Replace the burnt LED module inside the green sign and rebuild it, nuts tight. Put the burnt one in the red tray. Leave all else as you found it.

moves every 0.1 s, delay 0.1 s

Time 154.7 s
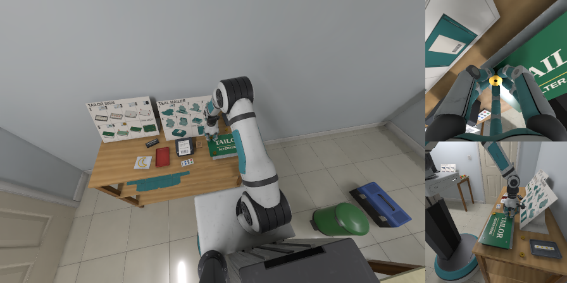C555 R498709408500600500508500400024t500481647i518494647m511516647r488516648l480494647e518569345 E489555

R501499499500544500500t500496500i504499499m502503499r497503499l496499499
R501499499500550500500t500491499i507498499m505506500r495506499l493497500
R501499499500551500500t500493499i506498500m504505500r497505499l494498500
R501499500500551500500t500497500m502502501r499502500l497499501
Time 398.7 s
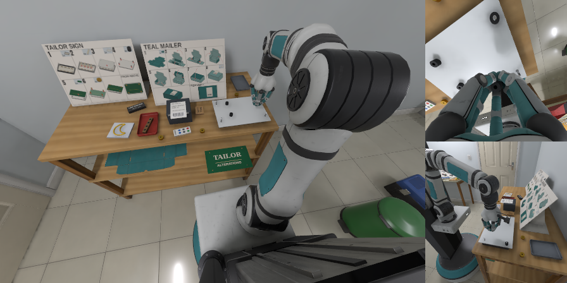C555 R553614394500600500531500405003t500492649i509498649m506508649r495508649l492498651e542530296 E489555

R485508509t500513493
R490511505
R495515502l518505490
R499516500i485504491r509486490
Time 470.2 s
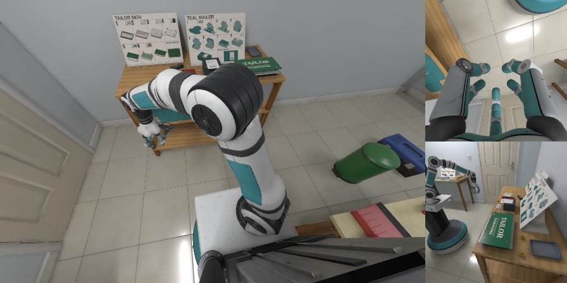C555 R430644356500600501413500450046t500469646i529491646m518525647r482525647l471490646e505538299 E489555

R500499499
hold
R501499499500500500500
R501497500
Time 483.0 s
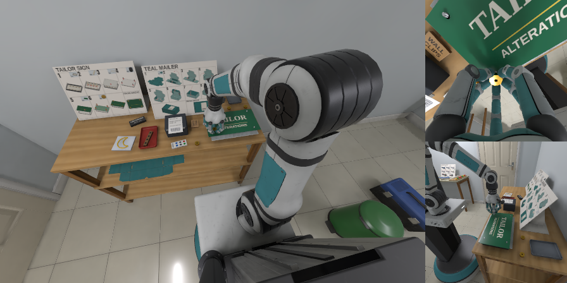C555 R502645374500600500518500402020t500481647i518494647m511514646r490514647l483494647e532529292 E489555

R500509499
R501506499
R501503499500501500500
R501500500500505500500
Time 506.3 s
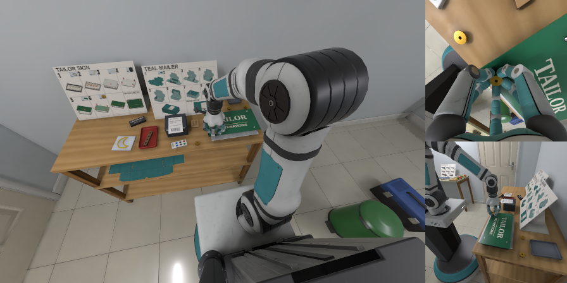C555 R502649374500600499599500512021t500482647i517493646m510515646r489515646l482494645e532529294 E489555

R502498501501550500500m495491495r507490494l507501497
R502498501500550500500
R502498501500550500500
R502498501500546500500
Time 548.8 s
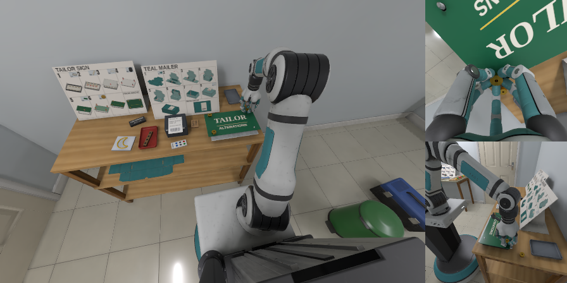C555 R553648416500600501495499600021t500482646i518494646m511515647r490515646l483495647e544542323 E489555

R500499498499551500500
R500500499500552500500
R500500499500552500500
R500499499500551500500
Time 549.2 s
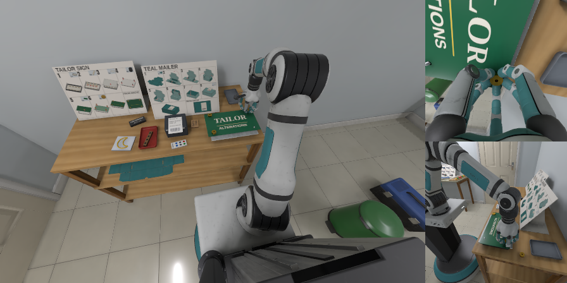C555 R553648416501600500559500581021t500482646i518494646m511515647r490515646l483495646e544543323 E489555

R500500499500551501500
R500500499500551500500i492505496m493489493r506489494l514502493
R500499499500551500500
R500500499500551500500
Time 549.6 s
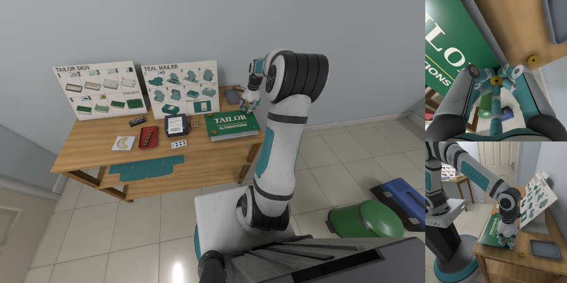C555 R553648416500600500600500508021t500482646i518494646m512515647r490515646l483494646e544543323 E489555

R500500499500551500500
R500499499500551500500
R501500499500552500500
R501500499500552500500
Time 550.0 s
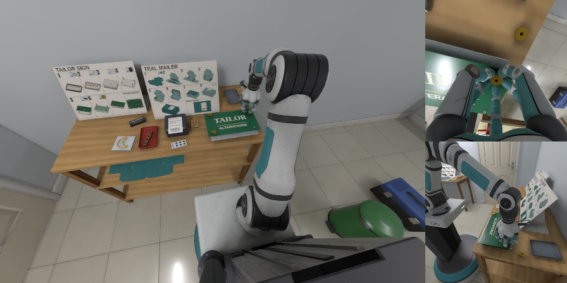C555 R553648416500600500583500444021t500482646i518494647m512515646r490514646l483494646e544543323 E489555

R501500499500551500500
R501500499500551500500
R501500499500545500500
R501500499500526500500
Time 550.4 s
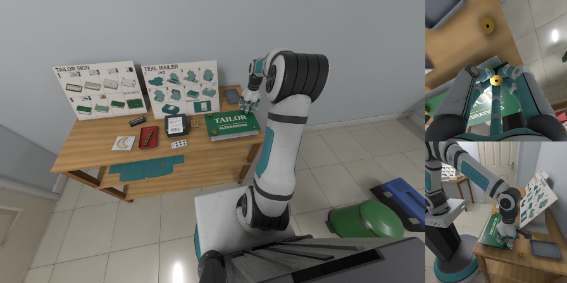C555 R553648416500600500514500401020t500482646i518494647m511515646r490514646l483494647e544543323 E489555

hold
Rt501510495l513504492
hold
Rt500506497i495503497m495493496r504493496l509503495
R501500498500499500500t500501499i499501499m499498499r501498499l502500499
R501500498500498500500t500499500i501500500m501500500r500501500l500499500
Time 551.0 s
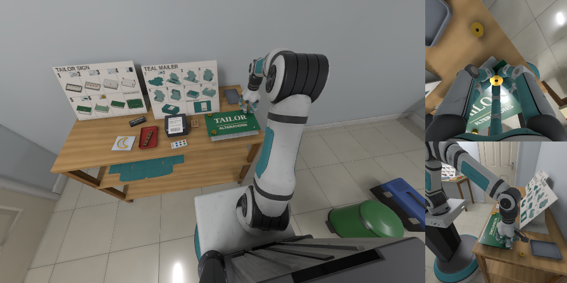C555 R553648416500600500507500400021t500481646i518494646m511515646r490514646l483495646e544543323 E489555

R501500499500498500500m501501500r500501500l500499500
R501500499500491500500t500500499i501500500r500501500l499500500
R501500499500472500500t500499500i501500500m501501500r499501500
R500499499500455500500t500497500i504499500m502503500r498503500l497499500
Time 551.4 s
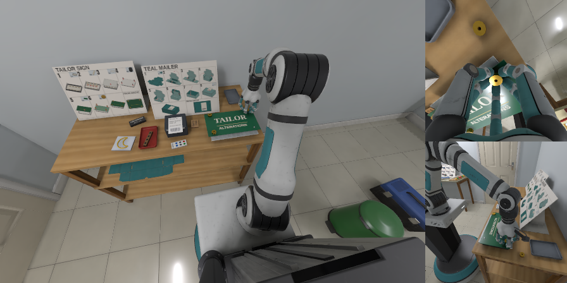C555 R553648416500600500526500404025t500479646i520493647m512516646r488516647l481493647e544543323 E489555

R500499499500448500500t500494500i505499500m503505500r496506499l493498499
R500498499500446500500i504499500r497505500l494499500
R501499500500446500500t500498500l496499500
R500499500500447500500l499500500
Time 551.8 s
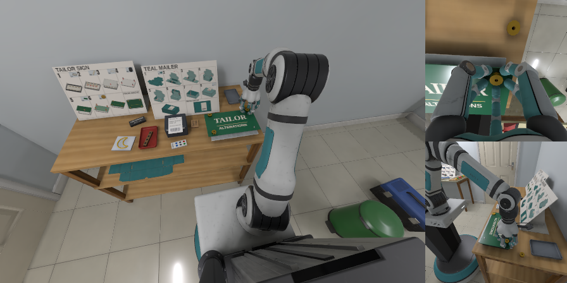C555 R553648416500600500587500452036t500474646i524492647m515520646r485521646l475492647e544543324 E489555

R500499499500448500500
R500499499500448500500
R501499499500448500500
R501499499500449501500
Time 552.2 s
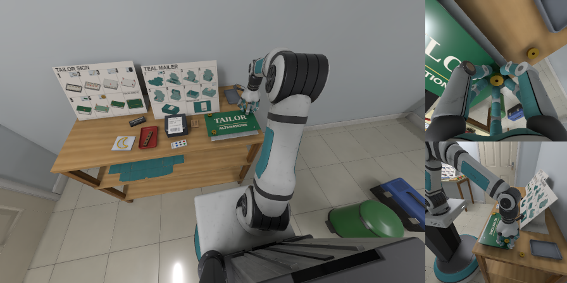C555 R553648416501600500596499528036t500474646i525492647m515521646r485521647l475492646e544543323 E489555

R500499499500449501500
R500499500500449500500
R500499500500449500500
R501499499500449500500
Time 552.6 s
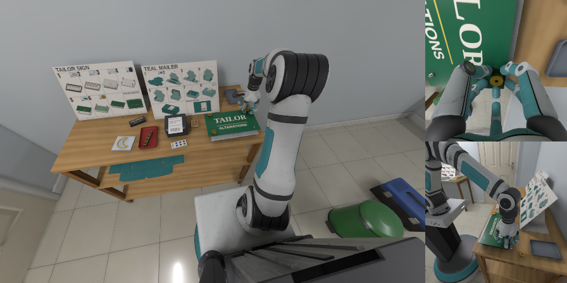C555 R553648416500600500558500581036t500474646i525492647m515521646r485521647l475492646e544543323 E489555

R501499499500449500500
R500499499500449500500
R500500499500449500500
R500500499500449500500
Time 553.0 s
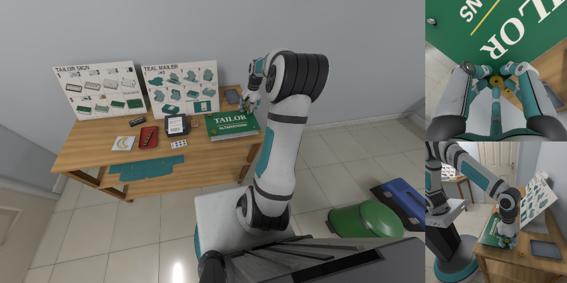C555 R553648416500600500485500599036t500474646i525492647m515521646r485521647l475492646e544543323 E489555

R501499499500449500500
R501499499500449500500
R500499499500449500500
R500499499500449500500
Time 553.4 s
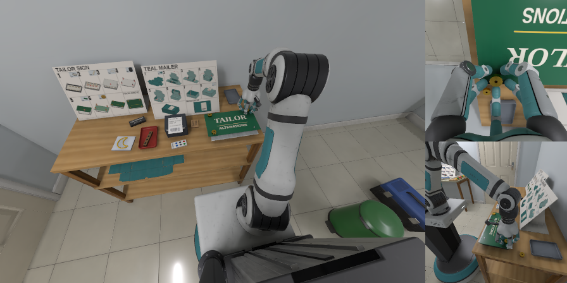C555 R553648416500600500420500561036t500474646i525492647m515521646r485521647l475492646e544543323 E489555

R500499499500449500500
R501499500501449500500
R500499500501449500500
R500499499500449500500
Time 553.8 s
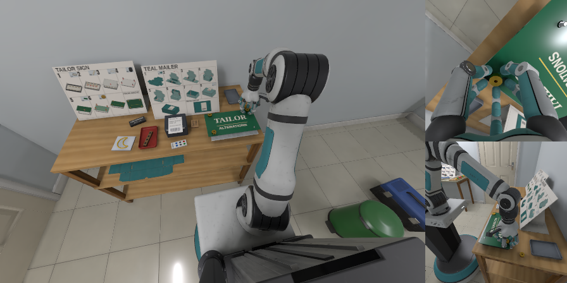C555 R553648416500600500401500488036t500474646i525492647m515521646r485521647l475492646e544543323 E489555

R500499499500449500500
R501499499500449500500
R501499499500449500500
R501499499500450500500
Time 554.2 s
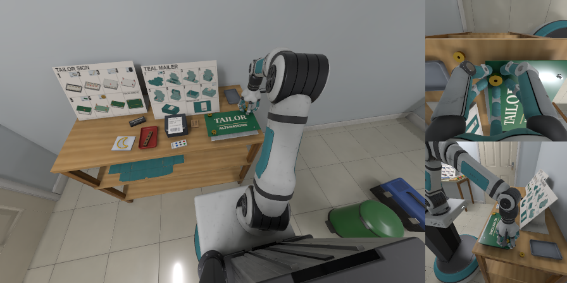C555 R553648416500600500437500422036t500474646i525492647m515521646r485521647l475492646e544543323 E489555

R500499499500465500500
R500499499500485500500
hold
hold
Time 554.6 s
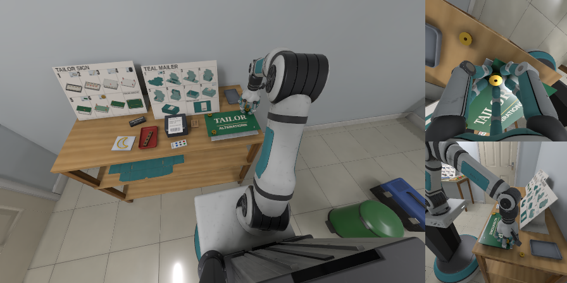C555 R553648416500600500474500403036t500474646i525492647m515521646r485521647l475492646e544543323 E489555

Rt500502500i498501500m499498500r501498500l502501500
R501499499501501500500t500504500i495501500m497496500r503496500l504501500
R501499500501502500500t500504500r503496500l504501500
R500499500500502500500t500504500i495501500m497496500r503496500l504501500
R500499499500502500500t500504500i495502500m497496500r503496500l504501500
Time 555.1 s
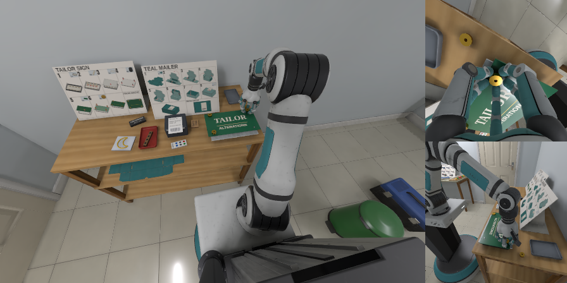C555 R553648416500600500472500404028t500478646i521493647m513518647r487518647l479493646e544543323 E489555

R500499499500505500500t500504500i495502500m497496500r503496500l504502500
R501499499500522500500t500499500i499501500m497496500r502497500l505502500
R500499499500541500500t500501500i497501499m498498499r501498499l501500500
R500499499500549500500t500505498i493503496m495495496r504494496l506501497
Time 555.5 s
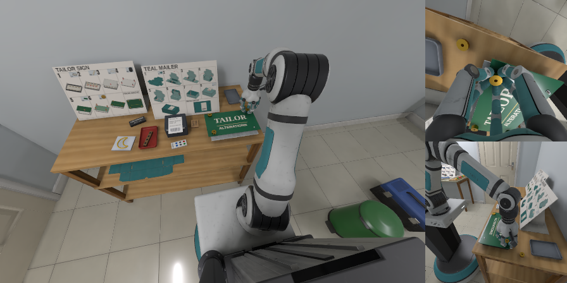C555 R553648416500600500442500418023t500479647i518494648m512515648r489516648l481494648e544543323 E489555

R500500499500551500500t500508496i488504494m493491494r507490494l510503494
R501500499501551500500t500510495i486505492m492490492r508488492l513504492
R501499499501551500500i487505493m492490493l512503493
R501499499500551500500t500508496
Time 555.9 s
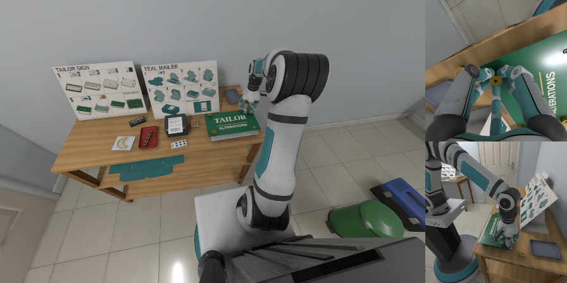C555 R553648416500600501404501471021t500481646i516494647m511514646r490515647l482495646e544542323 E489555

R501499499500551500500r507489493
R501499499500551500500
R501499499500551501500
R501499499500551501500
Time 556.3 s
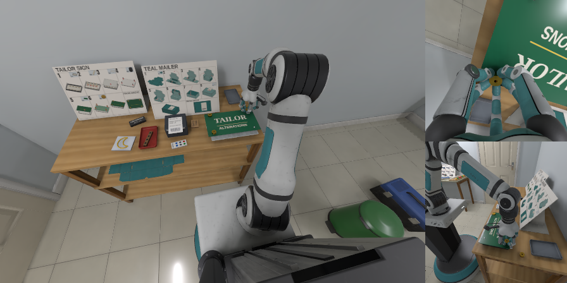C555 R553648416500600500416500554021t500481646i516494647m511514646r490515647l482495646e544543323 E489555

R501499499500552500500
R501499499500553500500i488506493m491492494l512502494
R501499499500554500500
R501499499500554500500
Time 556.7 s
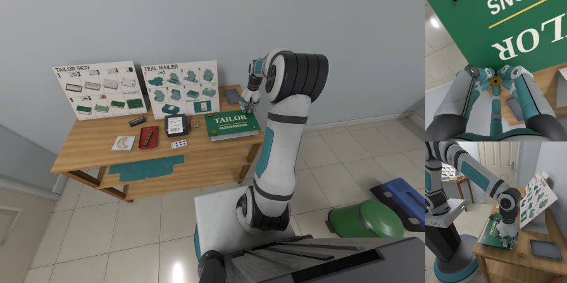C555 R553648416500600500470500595021t500482646i517494647m511514646r490515647l482495646e544543323 E489555

R501499499500553500500
R501499499500553500500
R501499498500554500500
R501499498500554500500
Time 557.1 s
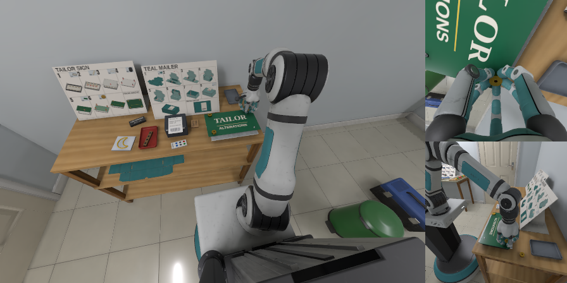C555 R553648416501600500557500582021t500482646i517495647m511515646r490515647l482495646e544543324 E489555

R501499498500553501500
R501499498500553501500
R501499498500554500500
R500499498500554500500
